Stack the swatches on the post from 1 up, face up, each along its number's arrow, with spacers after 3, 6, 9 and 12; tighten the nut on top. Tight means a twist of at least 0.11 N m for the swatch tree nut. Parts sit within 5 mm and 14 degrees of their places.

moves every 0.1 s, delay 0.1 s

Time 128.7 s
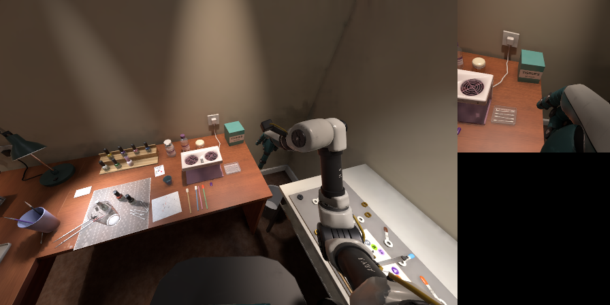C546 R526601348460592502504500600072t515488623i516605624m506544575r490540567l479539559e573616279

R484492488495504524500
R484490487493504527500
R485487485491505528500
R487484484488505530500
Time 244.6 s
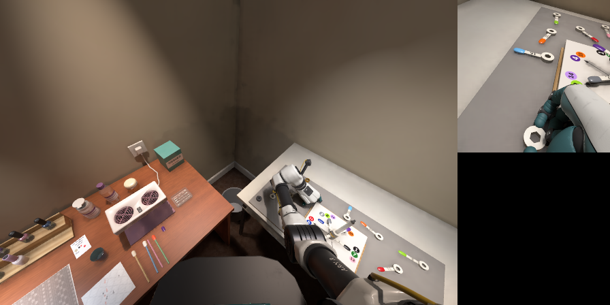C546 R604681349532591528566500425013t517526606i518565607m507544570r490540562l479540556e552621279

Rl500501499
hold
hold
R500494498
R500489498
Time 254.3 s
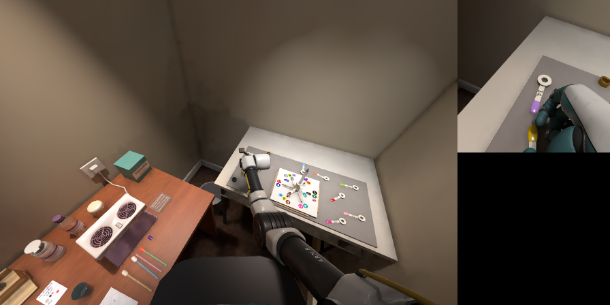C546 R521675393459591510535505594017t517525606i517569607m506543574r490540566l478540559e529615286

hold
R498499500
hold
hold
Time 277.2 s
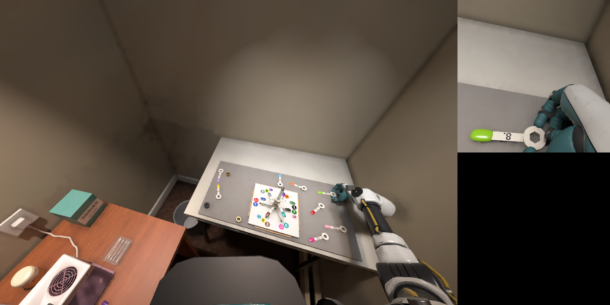C546 R633681350464591521548499588014t517526606i518566607m506544573r490540565l478539558e598611254

Rm500500497r500500497l501500498
R498496500i500496499m500500497l500500498
R498493500t499502499m500500497r500501497l500500498
R498487500
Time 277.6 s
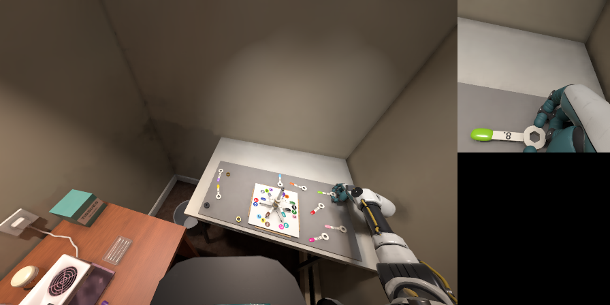C546 R633681350464591521548500588013t518527606i518566608m506544569r490540561l479539555e598611254

R499481499m500500497l500501499
R499477500499503501500t500502499r500501498l500501499
R498476501498508501500l500501499
R497475503497513501500l500501499
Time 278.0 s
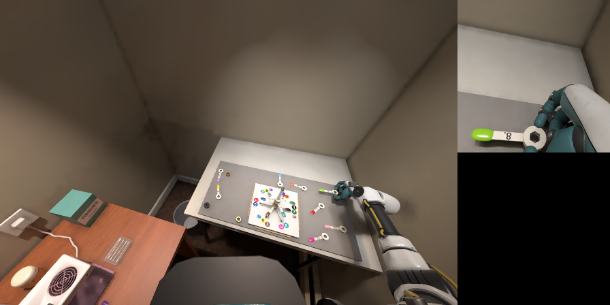C546 R633675350464591521550501586013t517527607i517566608m506544566r490541558l478540553e600609251

R495475504497517501500
R493474504497519501500
R491475504497521501500
R490476504498521501500
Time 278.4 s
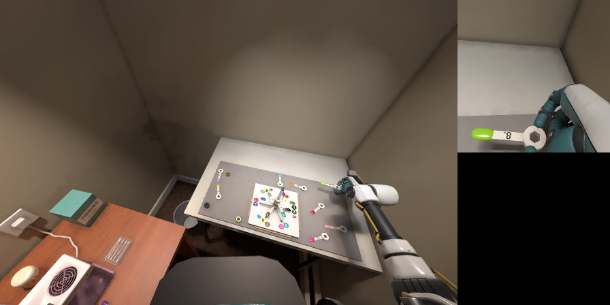C546 R632667352467591524566504575013t518527607i517566608m507544565r490542558l478541553e601610247

R490477503499521500500
R490477502499521499500
R489478501499521499500
R488478501500520499500
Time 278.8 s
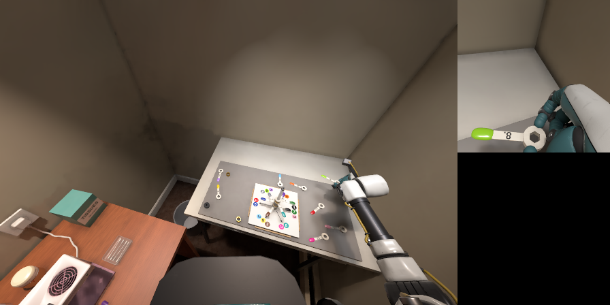C546 R628658353476592531586505551013t518527607i517566608m507544565r490542558l478541553e599612246

R488478500500520499500
R488479499500520499500
R488478498500521499500
R487478497501521499500
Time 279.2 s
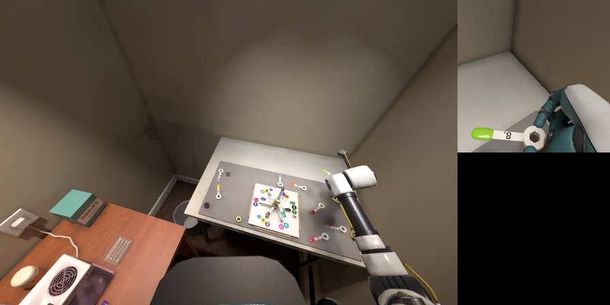C546 R625650353486592536596504526013t518527607i517566608m507544565r490542558l478541553e594616249

R487478496501521498500
R486478495501521498500
R487478495500521499500
R487478495501520499500
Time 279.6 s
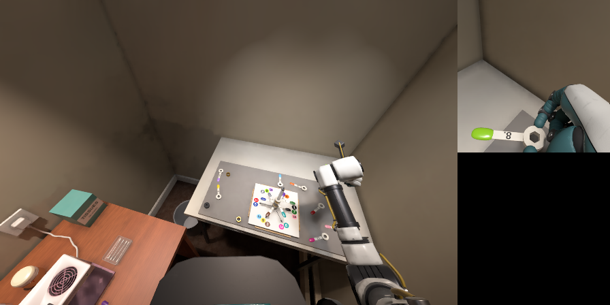C546 R621642352499592540600502499013t518527607i517566608m507544565r490542558l478541553e585620255

R487478495501520499500
R487479495501519499500
R488482495500517499500
R490485496500513499500
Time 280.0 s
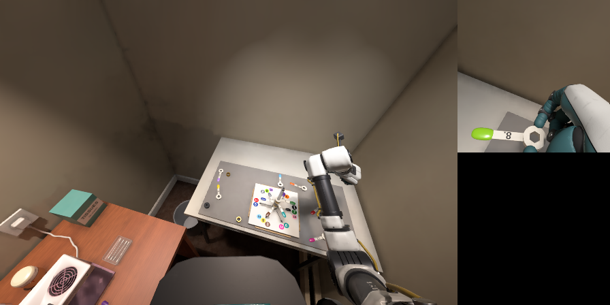C546 R617634350510591540596501473013t518527607i517566608m507544565r490542558l478541553e577622263

R492488496500510499500
R495492497500506499500
R497495498
R499498499500501500500
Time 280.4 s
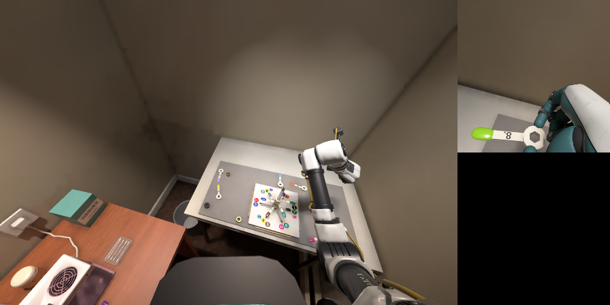C546 R615630348516591539592500462013t518527607i517566608m507544565r490542558l478541553e571622268

hold
hold
B499500501
B493503507
B482508517
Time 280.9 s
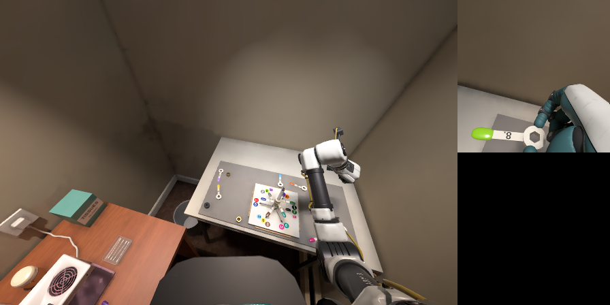C546 R615631348516591539592500461013t518527607i517566608m507544565r490542558l478541553e571622268

B469514530
B457519541
B449522549
B444524554
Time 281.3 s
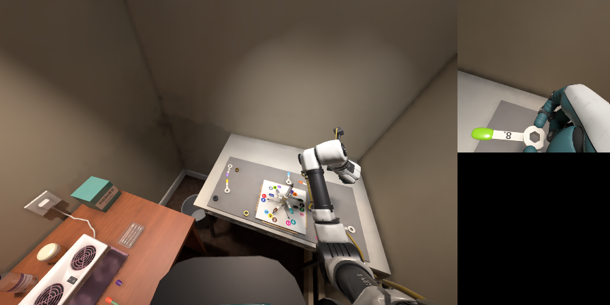C546 R614631347516591539592500461013t518527607i517566608m507544565r490542558l478541553e570622265

B441525557
B444523554
B450521549
B458518540
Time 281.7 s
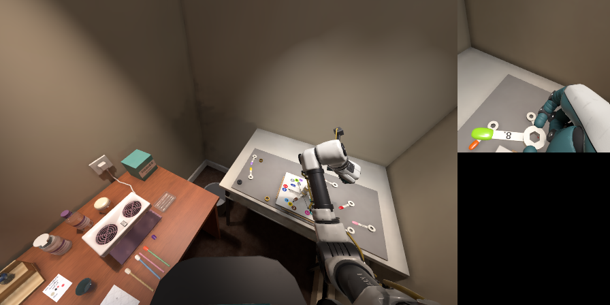C545 R615630349516591539592500461013t518527607i517566608m507544565r490542558l478541553e572622269

B470514529
B483508517
hold
hold
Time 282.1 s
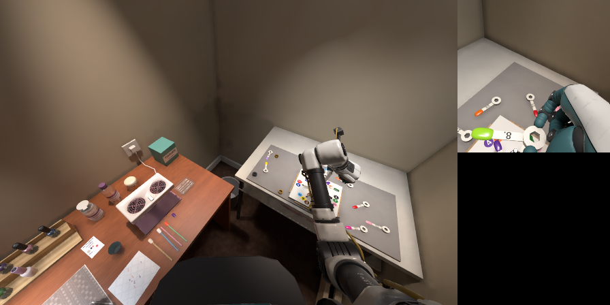C545 R616630349516591539592500461013t518527607i517566608m507544565r490542558l478541553e573622271

hold
hold
hold
Rt499502498i501495498m500501499r499501499
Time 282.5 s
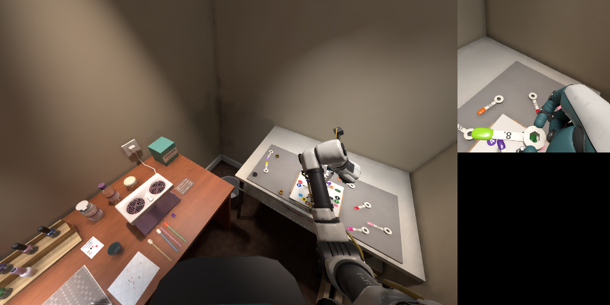C546 R615631348516591539592500461013t518527607i517566608m507544565r490542558l478541553e571622267

hold
hold
hold
hold
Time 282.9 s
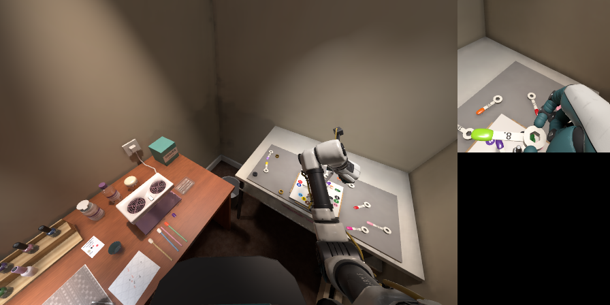C546 R615630349516591539592500461013t517527606i518566608m506545564r490542557l478541552e571622269

hold
R497498506500499500500
R495499513500498500500
R495504513
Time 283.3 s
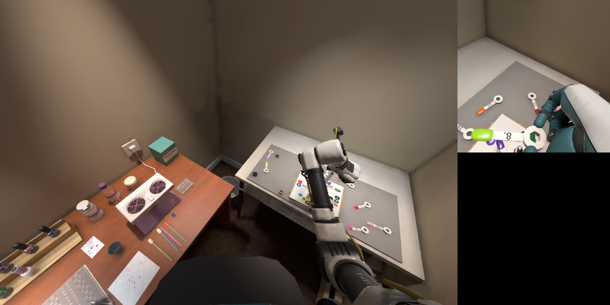C546 R615631349516591539592500461013t517527606i518566608m506545564r490542557l478541552e571622269

R496509507
R498513501
R499513499
R499511499
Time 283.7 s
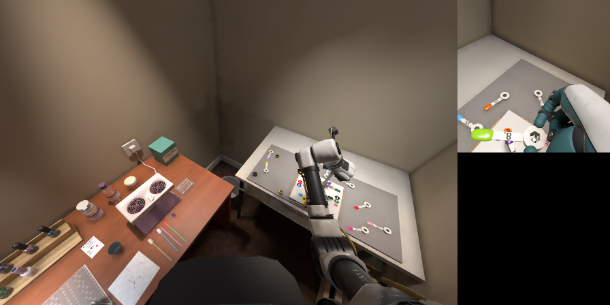C546 R614634353515591539593500463013t517527606i518566608m506545564r490542557l478541552e568622271

R499509499
R499511499
R499515499
R499522499
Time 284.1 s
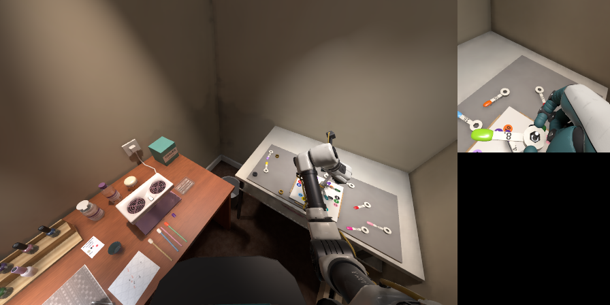C546 R614639353515591539593500463013t517527606i518566608m506545564r490542557l478541552e568623269

R499529499
R499533499
R499532500
R499525499
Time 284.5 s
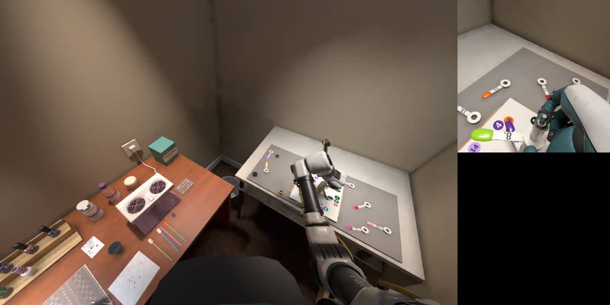C546 R614649353515591539593500463013t517527606i518566608m506545564r490542557l478541552e566625267

R499518499t499501500i500496499
R499509499t500501500i500499500
R499503500t500499500i500501500
Rt500497500i500503500
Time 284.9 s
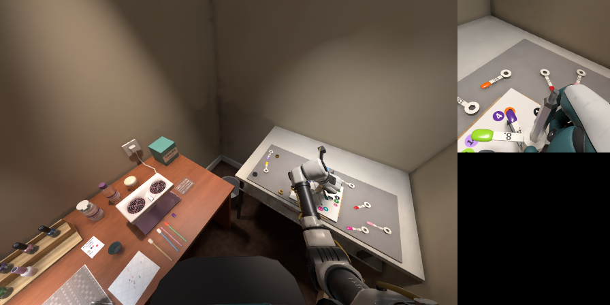C546 R614658353515591539593501463013t517527607i517566608m506545564r490542557l478541552e565626265

Rt500494501i500505499
hold
Rt500498500m500499503r500499502l500500502
R499498499m500499505r501498504
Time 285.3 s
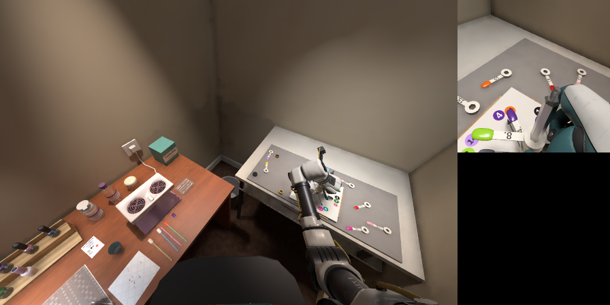C546 R614658353515591539593501463021t517522607i517571607m506545564r490542557l478541552e565626266

R498494497m500500506r501497504l501498503
R497488494m500500506r500499506l501498503
R494479487m500500505l500500503
R491473479l500500503
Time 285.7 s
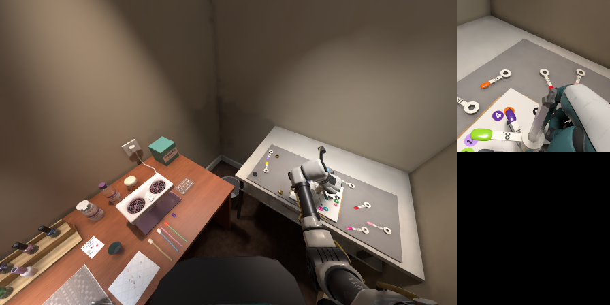C546 R613657352515591539593500463021t517522607i517571607m506544571r490540562l479539556e565626265

R479475478500497499500r500500502
R463484485500492499500l501499502
R450497500500489499500
R448507517500488500500
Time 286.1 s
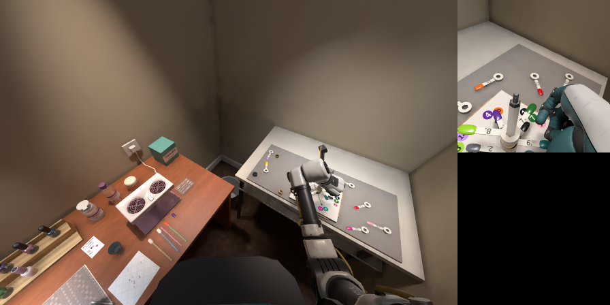C546 R606648345514591540594500467021t517522607i517571607m506544574r490540566l478539559e562629259

R451513531500488500500
R455516539500488500500
R458517540500488500500
R459517542500488501500
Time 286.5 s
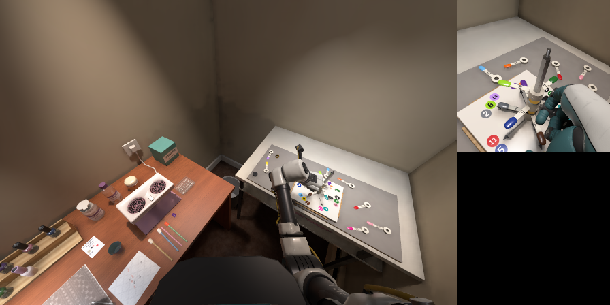C546 R588653354508591541598499482021t517522607i517571607m506544574r490540566l479539559e547630262

R460517541500488501500
R460518541501488500500
R460520540501488500500
R460522539501488501500
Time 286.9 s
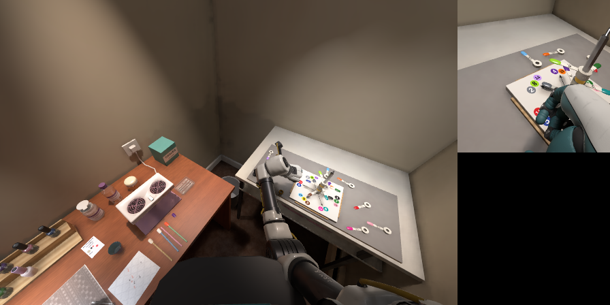C546 R572660370501591541600500497021t517522607i517571607m506544574r490540566l479539559e537626272

R463523536501488501500
R468525530501488500500
R475525522501489500500
R483522513500492500500
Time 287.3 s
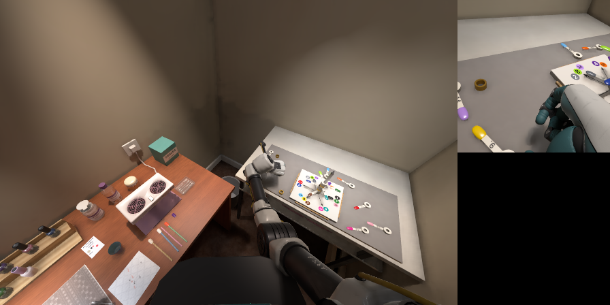C546 R558669384494591542599500513021t517522607i517571607m506544574r490540566l479539559e532619281

R491515506500495501500
R497507502
hold
hold
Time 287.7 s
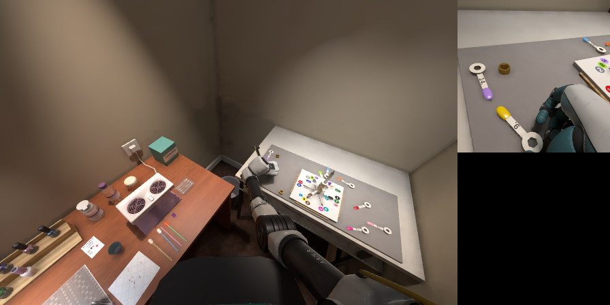C546 R553676388491591541598501521021t517522607i517571607m506544574r490540566l479539559e531617284

hold
R500503499
R500508499501499499500
R500510499
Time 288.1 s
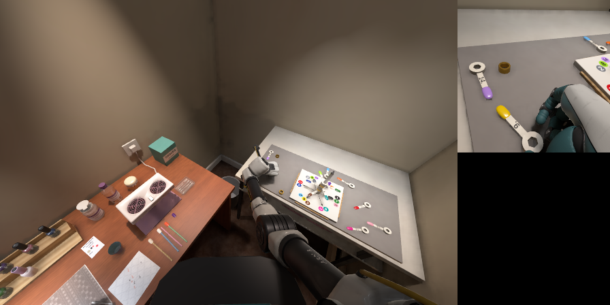C546 R553677388490591541598501521021t517522607i517571607m506544574r490540566l479539559e532617285

R499510499t500505500i500496501
R499506500
R499503500i500495500
Rt500502500i500495500
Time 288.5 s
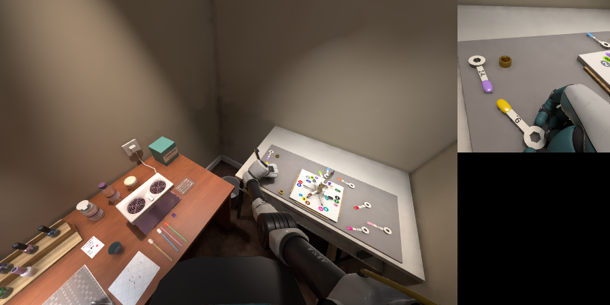C546 R553681389491590542598500522015t517526607i517568608m506544574r490540566l479539559e532616286

Ri500495500
Rt500499499i500498499
Rt500501498i500498498m500500497r500500497l500500498
Rt500500499i500500499
Rt500503499i500497499m500500497r500500497l500500497
Rm500500497r500501498
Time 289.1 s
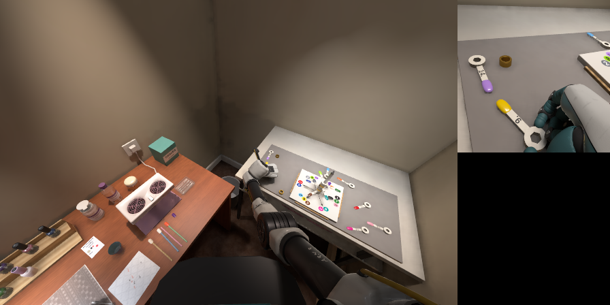C546 R553681389491590542598500522014t517526606i517565607m507544572r490540565l479539558e532616286

R499496499r500501498l500501498
R499493499r500501498
R499487499
R499480499
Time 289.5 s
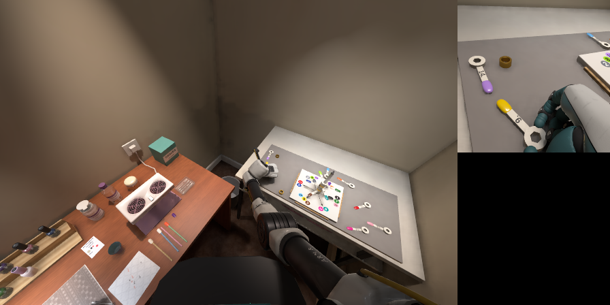C546 R553681389491591541598500522013t517527606i517566608m507544569r490541561l478540555e532616286

R500476498500497500500
R502477497499491500500
R504479494499484500500
R506479492499480501500
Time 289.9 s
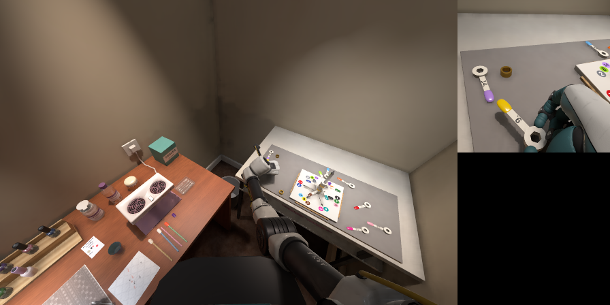C546 R553674388490591541597500524013t517527606i517566608m507544569r490541561l478540555e532619282

R507480490499479501500
R508481488499479501500
R508482486499478500500
R508483485500478500500
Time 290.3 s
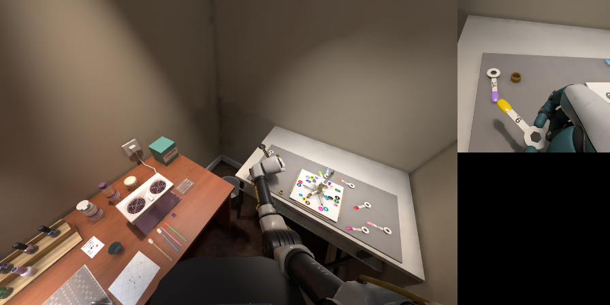C546 R556667385478591535586502551013t517527606i517566608m507544569r490541561l478540555e536624275

R508484484500478500500
R509484483500478501500
R510485482499478501500
R509485482500479500500
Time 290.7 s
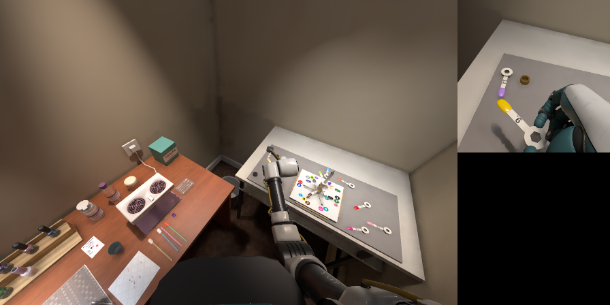C546 R558662380469591528571502571013t517527606i517566608m507544569r490541561l478540555e545628268

R508485482500479500500
R508485480500478500500t500501500m500500499
R508485480500478501500
R508486479500478501500
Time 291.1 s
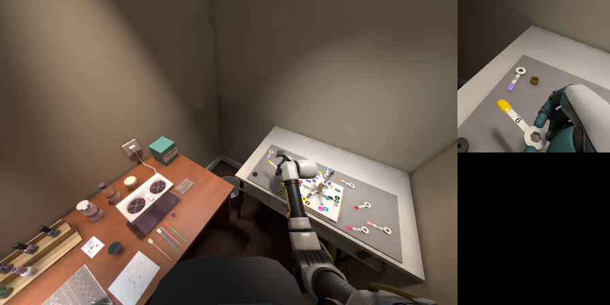C546 R562656372462591517545502589013t517527606i517566608m507544569r490541561l478540555e557628264

R508485480500478500500t500502499i501496499l501500499
R508485479499478500500m500500499r500501499
R508485479499478500500r500501498l500501499
R508486478499479501500t500503499i501495498m500500498l500501499
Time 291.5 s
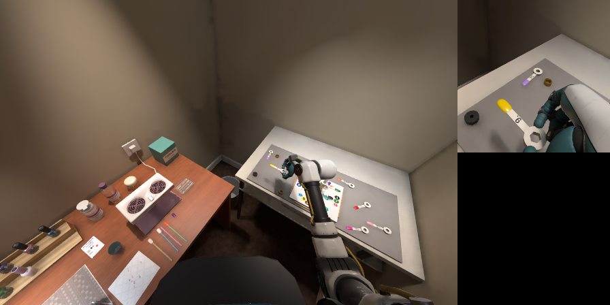C546 R565651364459591505518503598013t517527607i518565608m507544568r490541561l479540555e571626259

R508485477500478501500m500500498r500501498l500501498
R508484477500479501500
R508484477500479500500m500500499
R508484476500478500500
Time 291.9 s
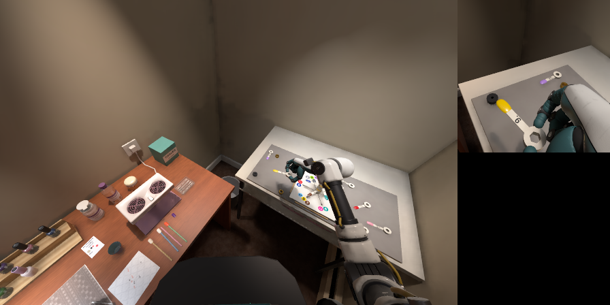C546 R568646355459591493489503599013t517527607i518565608m507544566r490542558l478541553e586620256

R507484475500478501500
R508484474500479501500
R508484474500479501500
R508483474500479501500
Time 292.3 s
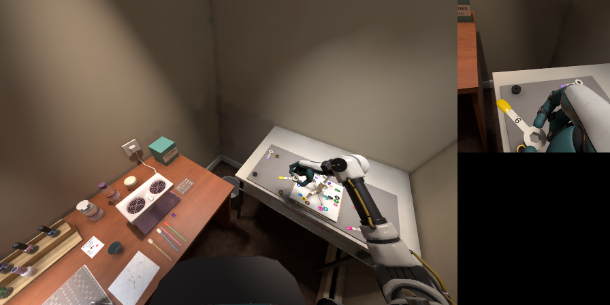C546 R571641345462591482462502592013t517527607i518565608m507544565r490543558l478541552e599611253

R508483474500479501500
R508484474500479501500
R508485475501480501500
R506487478501483501500
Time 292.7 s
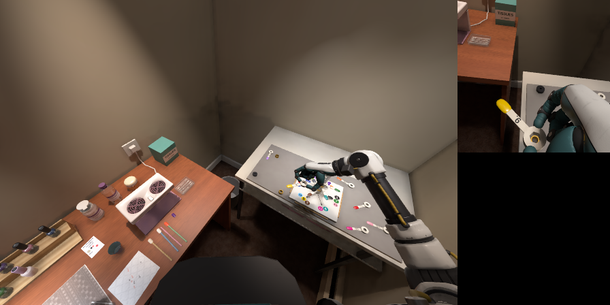C546 R575635335468591473437501578013t517527607i518565608m507544565r490543558l478541552e608601251

R505489482500487501500
R503491487500490501500t500502499i500497499
R502494492t500501499m500500501r500499501l500500501
R500496497500497500500m500500502l500499502
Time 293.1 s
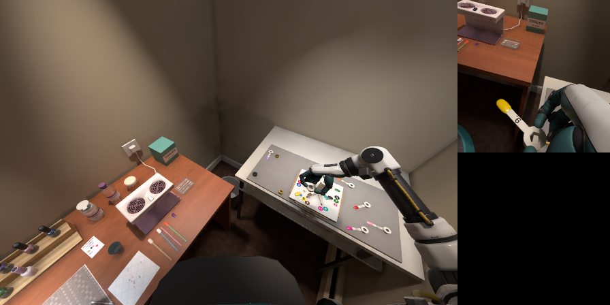C546 R577631327473591468424500565013t517527607i518565608m507544565r490543558l478541552e612595250

R499498499r500499502
Rm500500502
hold
B500499500
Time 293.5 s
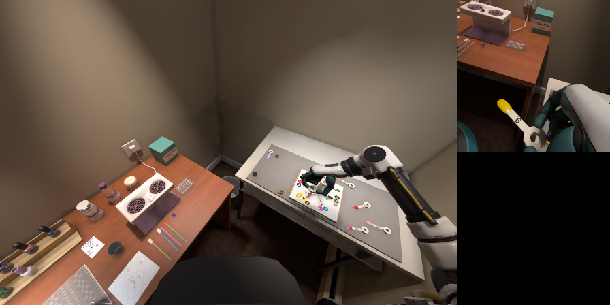C546 R578630327473591467422500563013t518527607i517565608m507544567r490541560l478540554e613594250

B504493500
B512482501
B521468502
B527458502
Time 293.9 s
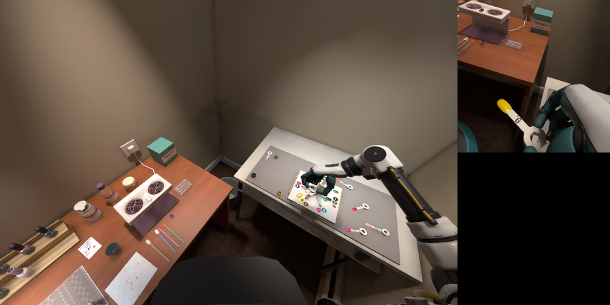C545 R579629327474591468422500563013t518527607i517565608m507544568r490541560l478540554e614595251

B531451502
B532450502
B530452503
B525460502
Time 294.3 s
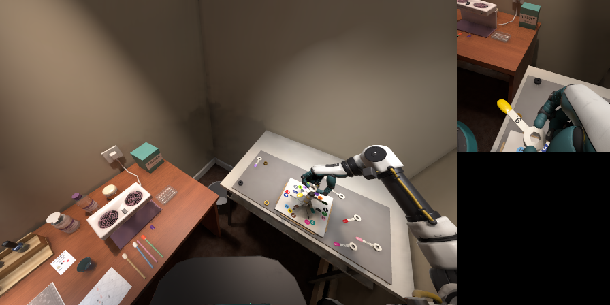C546 R578631326473590467422500563013t518527607i517565608m507544568r490541560l478540554e609594248

B519470502
B510484501
hold
hold
